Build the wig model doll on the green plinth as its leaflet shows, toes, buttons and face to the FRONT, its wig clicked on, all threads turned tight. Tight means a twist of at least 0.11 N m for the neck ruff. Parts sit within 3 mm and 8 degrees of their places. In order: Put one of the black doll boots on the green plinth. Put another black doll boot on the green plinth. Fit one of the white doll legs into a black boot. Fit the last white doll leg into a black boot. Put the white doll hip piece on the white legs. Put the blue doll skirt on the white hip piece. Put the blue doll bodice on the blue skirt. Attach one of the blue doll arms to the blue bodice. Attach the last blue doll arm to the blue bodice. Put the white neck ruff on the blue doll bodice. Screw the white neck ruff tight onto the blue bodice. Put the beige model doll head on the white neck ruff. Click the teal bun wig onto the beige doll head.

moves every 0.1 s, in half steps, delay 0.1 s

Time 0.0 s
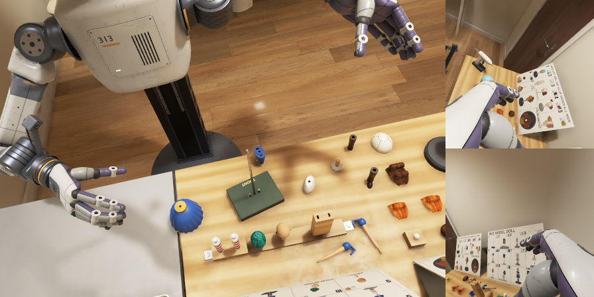C556 R427642328590542510525468408096t515488623i521606624m504606625r487607622l472604602e319677380 L557609369511540409408469476096t515512623i521394624m504394625r487393622l472396602e552610480

hold
R500496500 L500496500
R500486500e500486500 L500486500e500486500
R500472500e500472500 L500472500e500470500
R500456500e500458500 L500458500e500458500
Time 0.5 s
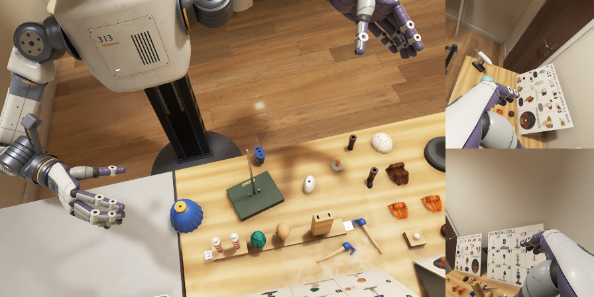C556 R427639328590542510525469408096t515488623i521606624m504606625r487607622l472604602e319675380 L557606369511540409408469476096t515512623i521394624m504394625r487393622l472396602e553607480

R500446500e501452496 L499446502e502456497
R500444500e501450496 L500444500e504454495
R500448500e500450497 L501446498e502454497
R500452500e500452500 L501452498e501454498
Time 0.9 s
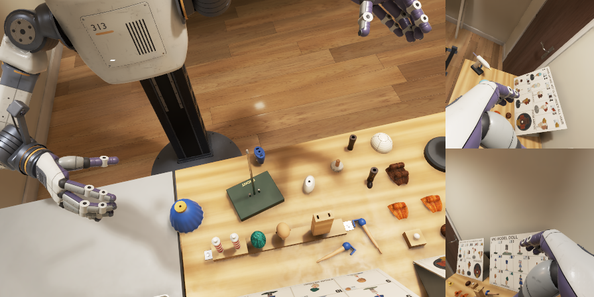C556 R427629328590542510525469408096t515488623i521606624m504606625r487607622l472604602e319665379 L557596369511540409408469476096t515512623i521394624m504394625r487393622l472396602e553599479

R500452500e500452500 L500452500e500452500
R500454500e500454500 L499454502e499452502
R500454500e500454500 L500454500e499452502
R500456500e500454500 L500456500e499454502
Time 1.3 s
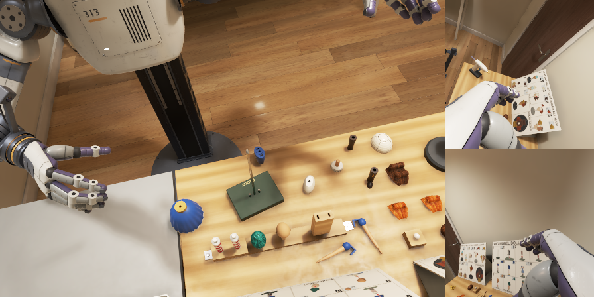C556 R427620328590542510525469408096t515488623i521606624m504606625r487607622l472604602e319656379 L557587369511540409408469476096t515512623i521394624m504394625r487393622l472396602e553590479

R500454500e500454500 L500454500e500454500
R500456500e500454500 L500456500e500454500
R500456500e499456502 L500456500e500454500
R500458500e500456503 L500458500e499454502
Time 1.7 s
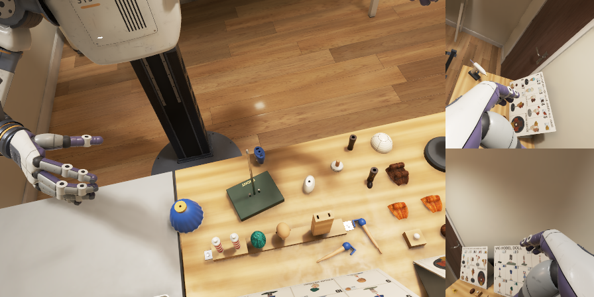C556 R427611328590542510525468408096t515488623i521606624m504606625r487607622l472604602e319647379 L557578369511540409408469476096t515512623i521394624m504394625r487393622l472396602e553581479

R500464500e498458506 L500462500e498452506
R500476500e498468506 L500476500e497462508
hold
hold
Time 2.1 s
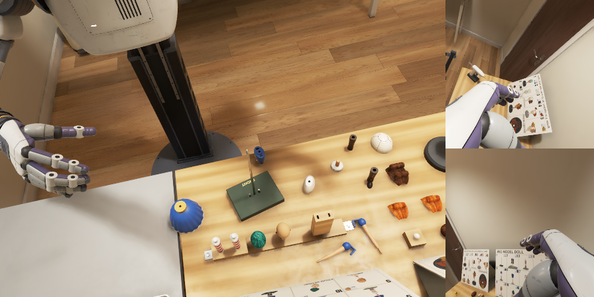C556 R427606328590542510525468408096t515488623i521606624m504606625r487607622l472604602e318641380 L557573369511540409408469476096t515512623i521394624m504394625r487393622l472396602e552574480

hold
hold
hold
hold
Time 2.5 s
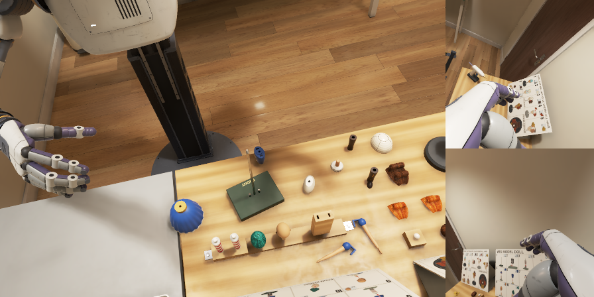C556 R427606328590542510525469408096t515488623i521606624m504606625r487607622l472604602e318641380 L557573369511540409408469476096t515512623i521394624m504394625r487393622l472396602e552574480

B500505500
B500516500
B500530501
B500543501
B500553502
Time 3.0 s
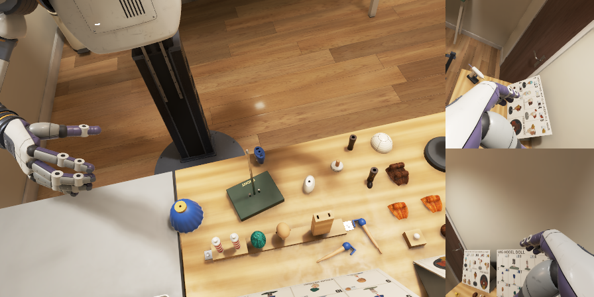C556 R434606329591541510525468408096t515488623i521606624m504606625r487607622l472604602e329641382 L563572370511540409408470476096t515512623i521394624m504394625r487393622l472396602e563574482

B500561502
B500565502
B500566501
B500564502
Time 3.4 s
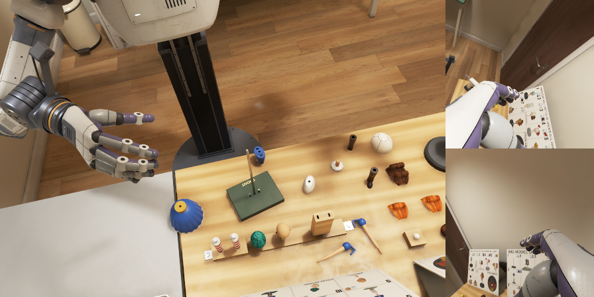C556 R461606333590542511525469409096t515488623i521606624m504606625r487607622l472604602e355641385 L590573375511540409408469475096t515512623i521394624m504394625r487393622l472396602e588574486

B500560502
B500553502
B500542501
B500530501
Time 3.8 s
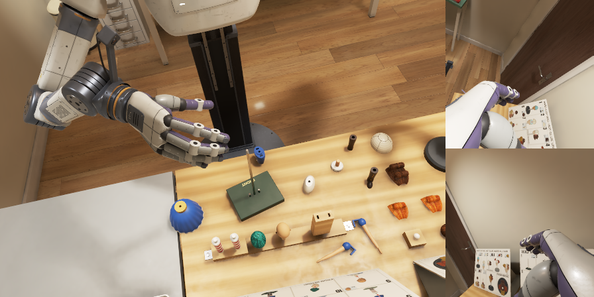C556 R486606337590542511526469409096t515488623i521606624m504606625r487607622l472604602e377641388 L615574380512540409408469475096t515512623i521394624m504394625r487393622l472396602e610574491

B500516500
hold
hold
hold
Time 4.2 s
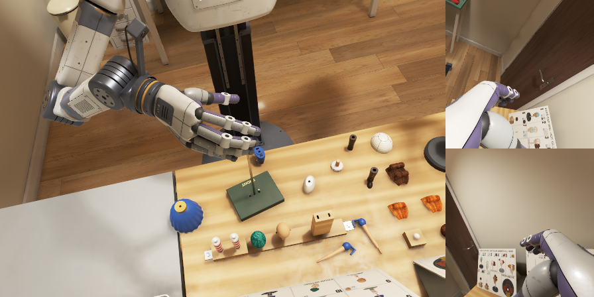C556 R491606338590542511526469409096t515488623i521606624m504606625r487607622l472604602e381641389 L621573381512540409408469475096t515512623i521394624m504394625r487393622l472396602e614574491

hold
hold
hold
hold
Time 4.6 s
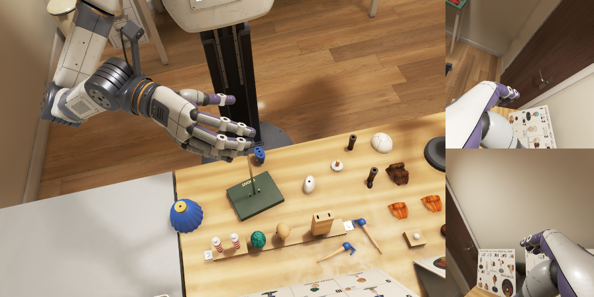C556 R491606338590542511526468409096t515488623i521606624m504606625r487607622l472604602e381641389 L620573380512540409408469475096t515512623i521394624m504394625r487393622l472396602e614574491

hold
E498501
E481506
E451514
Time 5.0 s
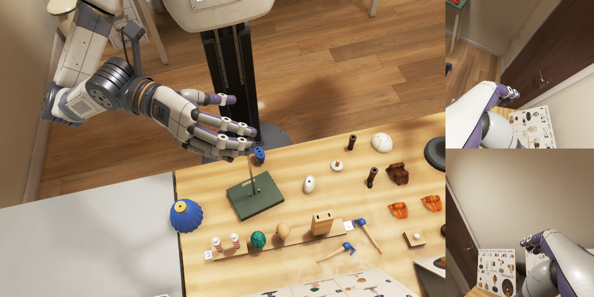C556 R491606338590542511526469409096t515488623i521606624m504606625r487607622l472604602e381641389 L620573380512540409408469475096t515512623i521394624m504394625r487393622l472396602e614574491

E419523
E399529
E402528
E427521
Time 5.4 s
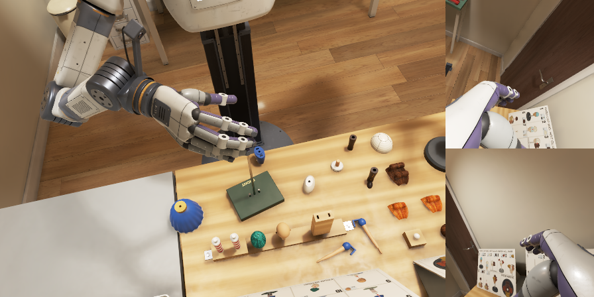C556 R491606338590542511526469409096t515488623i521606624m504606625r487607622l472604602e381641389 L620573380512540409408469475096t515512623i521394624m504394625r487393622l472396602e614574491

hold
hold
hold
hold
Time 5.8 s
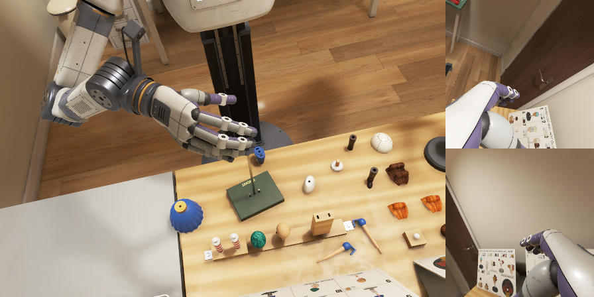C556 R491606338590542511526469409096t515488623i521606624m504606625r487607622l472604602e381641389 L620573380512540409408469475096t515512623i521394624m504394625r487393622l472396602e614574491

hold
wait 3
L497504495500502502500
L489510490501504508500
L481516483500508514500
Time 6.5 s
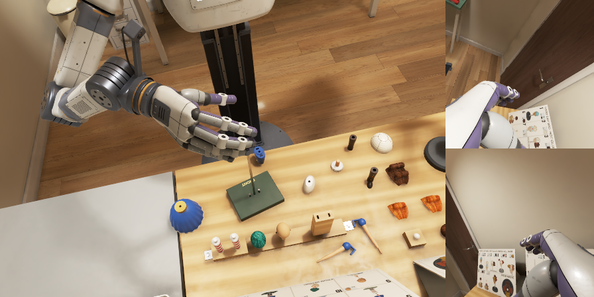C556 R491606338590542511526468409096t515488623i521606624m504606625r487607622l472604602e381641389 L619574380510540409409468476096t515512623i521394624m504394625r487393622l472396602e614574491

L471522477499512518500e504500490
L464528472500514524500e504496488
L452534468499518530500e505498485
L443536464500520536500e509504479
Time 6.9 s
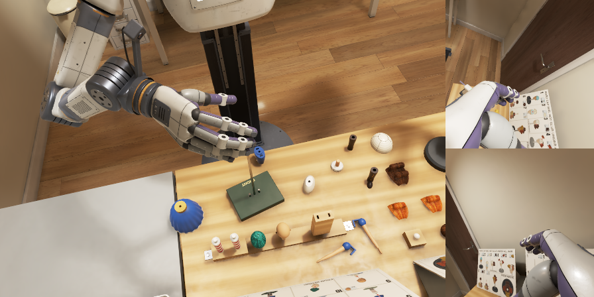C556 R491606338590542511526469409096t515488623i521606624m504606625r487607622l472604602e381641389 L612579375496540408413454484096t515512623i521394624m504394625r487393622l472396602e616574488

L433540461499522542500e510504477
L425540460500522549500e510504473
L415540460499522557500e511508471
L407534463500520563500e513512470
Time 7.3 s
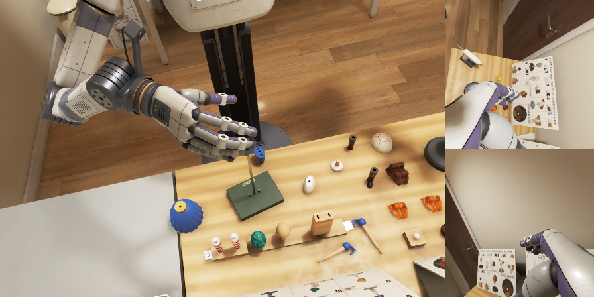C556 R491606338590542511526469409096t515488623i521606624m504606625r487607622l472604602e381641389 L597586367471534411430429495096t515512623i521394624m504394625r487393622l472396602e618576483

L400528466501520571500e511512467
L398520467502518575500e512514465
L398510469503514584500e510518461
L402500470506510588500e512522463
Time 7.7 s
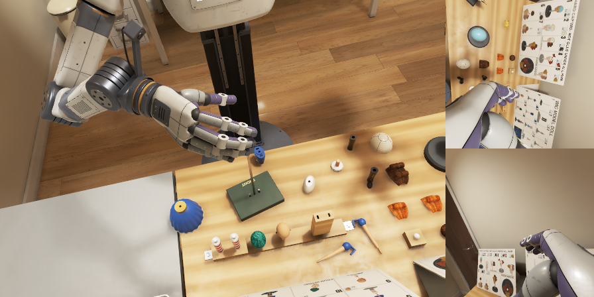C556 R491606338590542511526469409096t515488623i521606624m504606625r487607622l472604602e381641389 L577590361449515415472404500096t515512623i521394624m504394625r487393622l472396602e620579476

L407488471507506594500e510526463
L420478471510502599500e508528463
L434470467514496603500e508532463
L451466464519492606500
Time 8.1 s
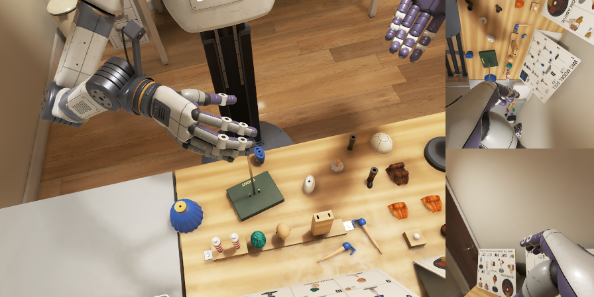C556 R491606338590542511526468409096t515488623i521606624m504606625r487607622l472604602e381641389 L561585355448486415535406494096t515512623i521394624m504394625r487393622l472396602e622584469

L471466457525488609500
L493472452529484610500
L513480445535478611500e499548469
L532490442539474610500
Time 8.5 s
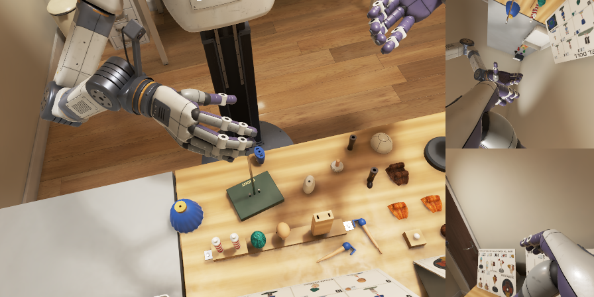C556 R491606338590542511526469409096t515488623i521606624m504606625r487607622l472604602e381641389 L559579346474473407589455488096t515512623i521394624m504394625r487393622l472396602e623591463

L544502440541472608500
L556514440542472604500
L562532445545472600500
L565550450549470597500
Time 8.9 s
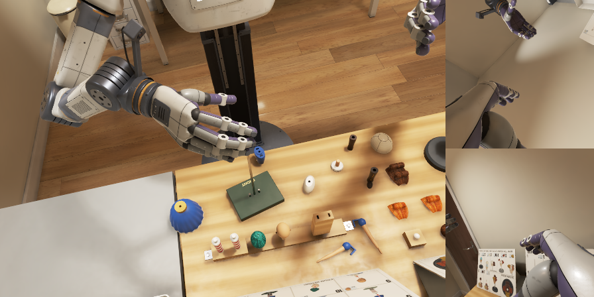C556 R491606338590542511526469409096t515488623i521606624m504606625r487607622l472604602e381641389 L570582334505495400597525503096t515512623i521394624m504394625r487393622l472396602e622602458

L562568457554472594500
L554584466556474590500e487552490
L545602475559476588500e485556494
L532618487563480587500e483558495
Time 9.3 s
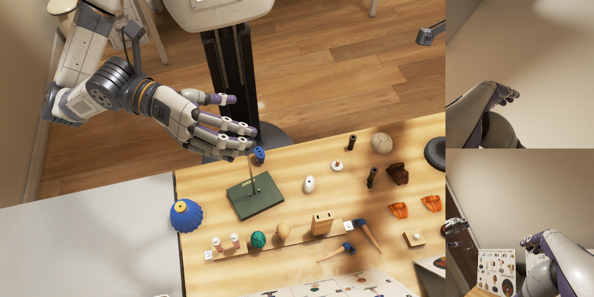C556 R491606338590542511526468409096t515488623i521606624m504606625r487607622l472604602e381641389 L581599328513536408564568536096t515512623i521394624m504394625r487393622l472396602e620611456

L519624497563482585500e482556499
L503618509561488577500e483550503
L489614520559492572500e481546503
L477606529560494570500e481544505
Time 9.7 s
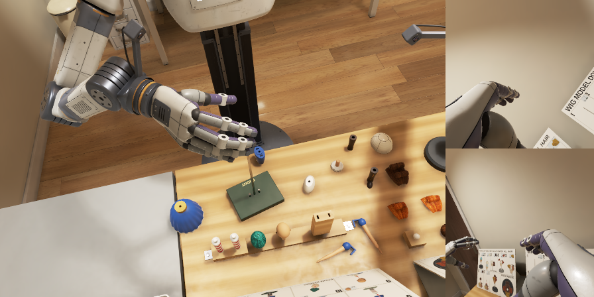C556 R491606338590542511526469409096t515488623i521606624m504606625r487607622l472604602e381641389 L582624330490572431521569569096t515512623i521394624m504394625r487393622l472396602e617621457

L470596536556496566500e481542507
L463584541553500561500e482538509
L458572544550504557500e482536511
L456558546544506552500e482530509
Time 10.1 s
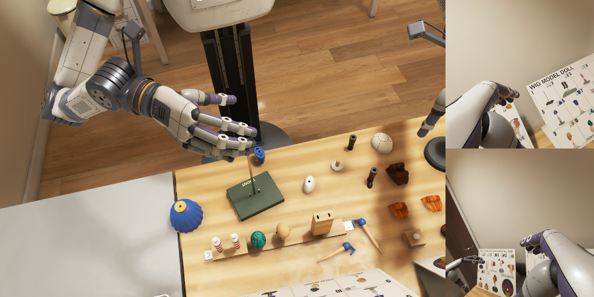C556 R491606338590542511526469409096t515488623i521606624m504606625r487607622l472604602e381641389 L574641338457581459496543590096t515512623i521394624m504394625r487393622l472396602e613629458

L457546544541506549500e484526510
L458538544537506545500e486524510
L461528540532506540500e486522510
L468520537527508535500e488520510
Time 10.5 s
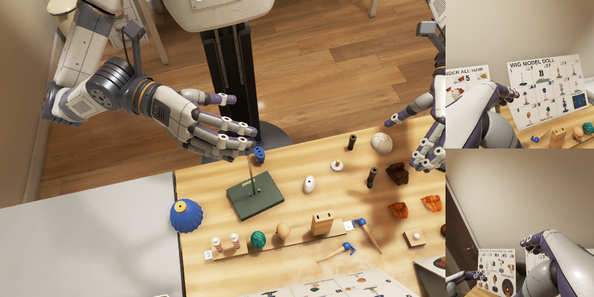C556 R491606338590542511526469409096t515488623i521606624m504606625r487607622l472604602e381641389 L565648348432571481490517598096t515512623i521394624m504394625r487393622l472396602e610634461

L473512530522506530500e489516508
L477508527519506523500e491514505
L482506521515506519500
L488504514510504514500
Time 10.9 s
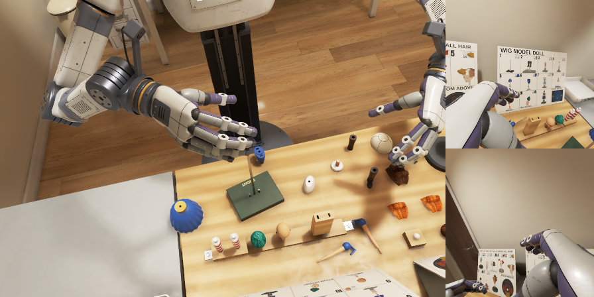C556 R491606338590542511526469409096t515488623i521606624m504606625r487607622l472604602e381641389 L560650353421560492492503600096t515512623i521394624m504394625r487393622l472396602e608637462

L493502507505502509500
hold
L500500502
hold
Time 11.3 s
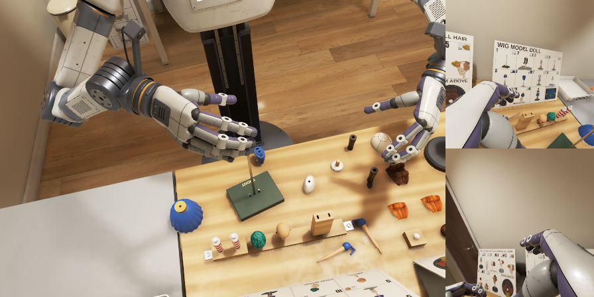C556 R491606338590542511526468409096t515488623i521606624m504606625r487607622l472604602e381641389 L559650355418557494493500600096t515512623i521394624m504394625r487393622l472396602e608637462

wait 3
R500498502502500498500
R501496504507498495500
R501492508512496490500
R500486512517494482500e495500507
R499482516522494477500e492500509
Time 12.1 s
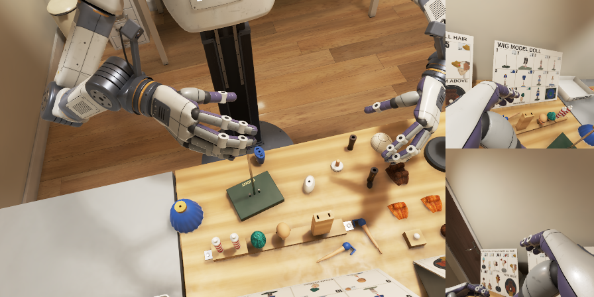C556 R491605339592537515526472408096t515488623i521606624m504606625r487607622l472604602e381642390 L559650355418557494493500600096t515512623i521394624m504394625r487393622l472396602e608637462

R499476518527492472500e492502511
R495472517533492469500e494504511
R491466517540490464500e492504513
R487460516545488461500e490504515
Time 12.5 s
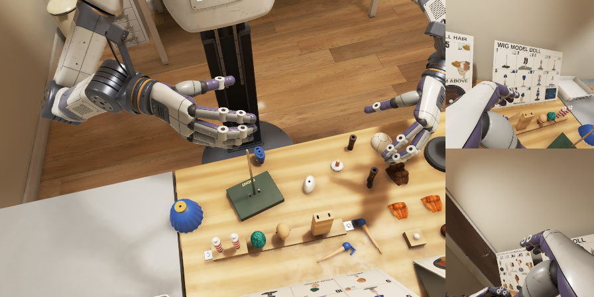C556 R491599343596516524527485405096t515488623i521606624m504606625r487607622l472604602e380642392 L559650355418557494493500600096t515512623i521394624m504394625r487393622l472396602e608637462

R483456516550486455500e489506516
R476450510557486450500e489506518
R467450503561486447500e489506520
R459448493566486444500e488506522
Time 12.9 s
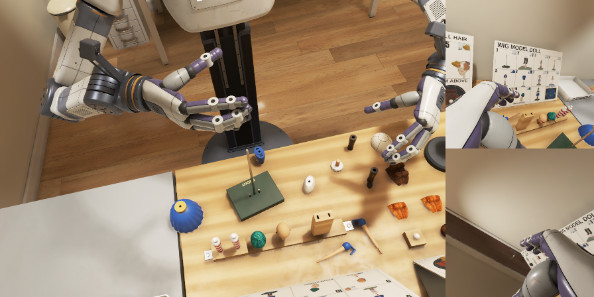C556 R487589346592477531534509407096t515488623i521606624m504606625r487607622l472604602e377643395 L559650355418557494493500600096t515512623i521394624m504394625r487393622l472396602e608637462

R450450484572486441500e488506524
R443454475577484437500e488506524
R435462463582484434500e486506526
R427474452584484432500e485506528
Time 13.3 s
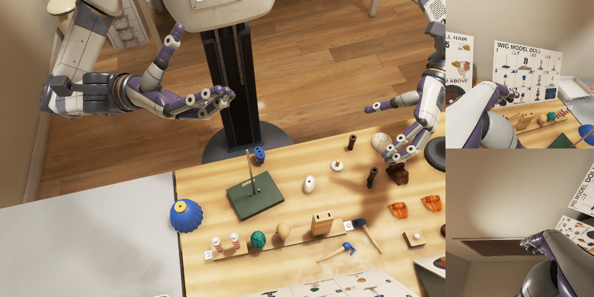C556 R476578341571431517552535422096t515488623i521606624m504606625r487607622l472604602e375644400 L559650355418557494493500600096t515512623i521394624m504394625r487393622l472396602e608637462

R420486443588484429500e485506528
R417502436591484426500e487504528
R416522432593484424500
R416542428597486425500
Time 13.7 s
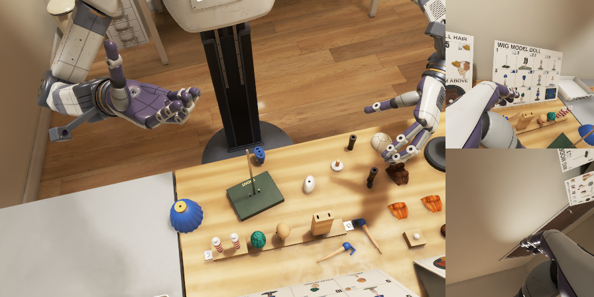C556 R459575328532409473578542453096t515488623i521606624m504606625r487607622l472604602e372645405 L559650355418557494493500600096t515512623i521394624m504394625r487393622l472396602e608637462

R418564428600486423500
R425580435598488423500
R434600445600492421500
R442616458602494419500
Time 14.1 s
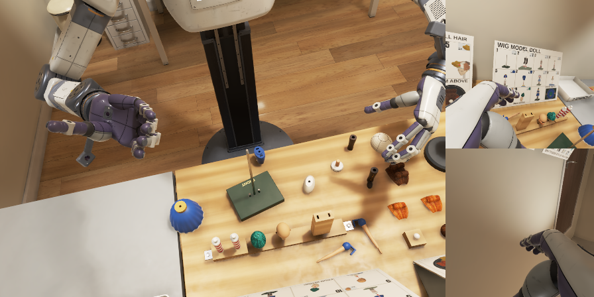C556 R443589313496438421597517482096t515488623i521606624m504606625r487607622l472604602e368644411 L559650355418557494493500600096t515512623i521394624m504394625r487393622l472396602e608637462

R453626474602496421500e485498528
R463630488599500425500e490500527
R471632503599502427500e490498525
R477628517597506428500
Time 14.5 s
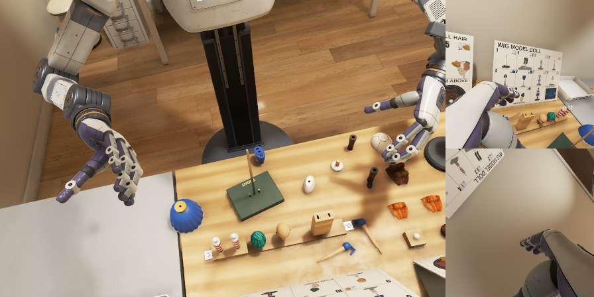C556 R433616308483507402596477482096t515488623i521606624m504606625r487607622l472604602e366644416 L559650355418557494493500600096t515512623i521394624m504394625r487393622l472396602e608637462

R481622527594508430500
R486610534590510431500e493498517
R490594537585514435500e497502516
R492580539583516436500e502506512
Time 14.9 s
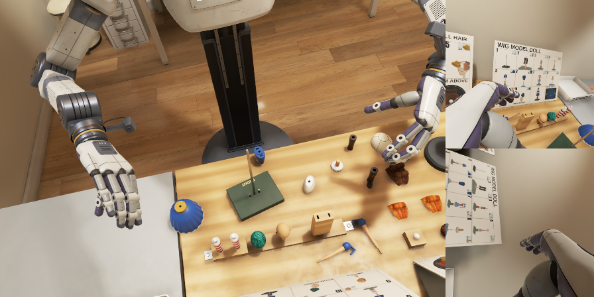C556 R430641314497568427577455455096t515488623i521606624m504606625r487607622l472604602e364643420 L559650355418557494493500600096t515512623i521394624m504394625r487393622l472396602e608637462

R494562538579516440500e500504510
R492550537574516441500e500506510
R495536534568516444500e503506509
R495524532563514445500e503506509
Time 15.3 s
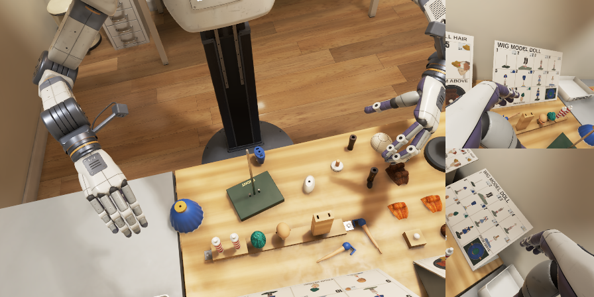C556 R430654323524592468553460425096t515488623i521606624m504606625r487607622l472604602e364644422 L559650355418557494493500600096t515512623i521394624m504394625r487393622l472396602e608637462

R496512528557514448500e505506507
R494502523552512452500
R495496521548512455500
R493492517541508460500
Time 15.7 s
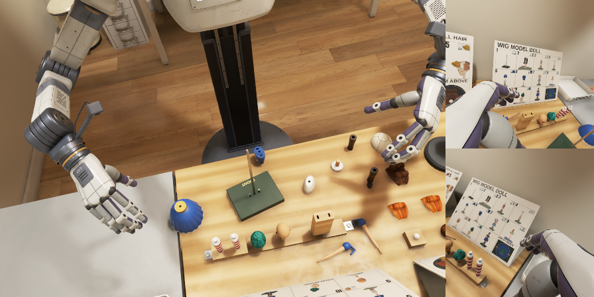C556 R430655329553585499534477409096t515488623i521606624m504606625r487607622l472604602e365646424 L559650355418557494493500600096t515512623i521394624m504394625r487393622l472396602e608637462

R494488515536508463500
R494486513531506469500
R494486511527504472500
R494488509522502477500
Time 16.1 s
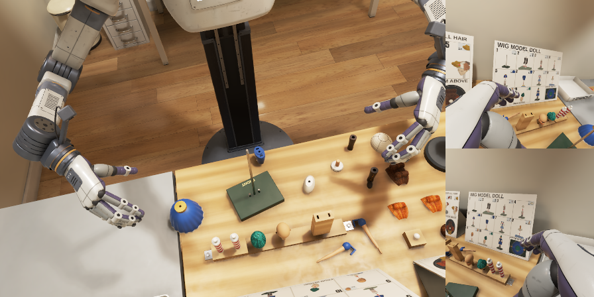C556 R430652333572568514526492404096t515488623i521606624m504606625r487607622l472604602e366646425 L559650355418557494493500600096t515512623i521394624m504394625r487393622l472396602e608637462

R495490505517502482500
R497492504512502488500
R498496502
R500498502
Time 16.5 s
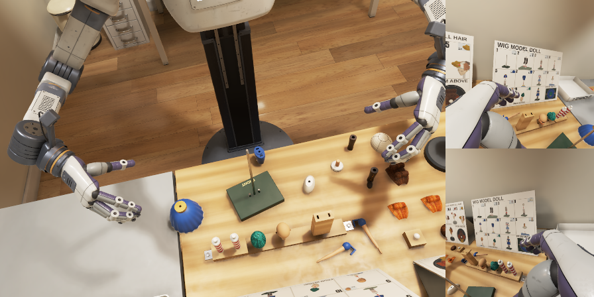C556 R429650334579558520524500403096t515488623i521606624m504606625r487607622l472604602e366647425 L559650355418557494493500600096t515512623i521394624m504394625r487393622l472396602e608637462

R500500502500500500500
R500500500
hold
hold
hold
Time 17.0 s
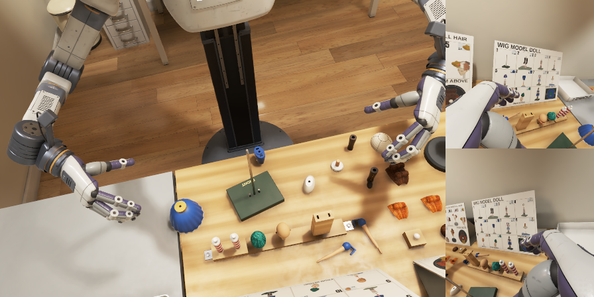C556 R429650334579558520524500403096t515488623i521606624m504606625r487607622l472604602e366647425 L559650355418557494493500600096t515512623i521394624m504394625r487393622l472396602e608637462

Li501500500r500508501l500502501
Li502500500m501500500r500538496l502520507
Li502500500m502500500r502562471l505551498
Lr502552450l507561471
Lr503524452l505539452
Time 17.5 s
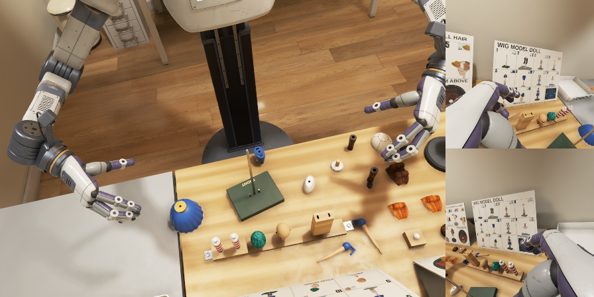C556 R429650334579558520524500403096t515488623i521606624m504606625r487607622l472604602e366647425 L559650355418557494493500600096t515512623i523394624m505394625r488448604l475436606e608637462

Ll502513463
Ll500499486
Lr500500498l501500498
L503510507500502500500t500489501i500515501m500512500l500499497
